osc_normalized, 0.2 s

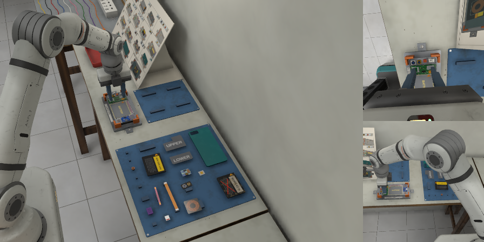R 443 460 39, 0 0 -100, 100 3 0, 38. Camera 291 -598 965, 26 66 -71, 94 -35 2

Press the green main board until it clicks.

[0.000, 0.000, 0.000, 0.000, 0.000, 0.000, 0.36]
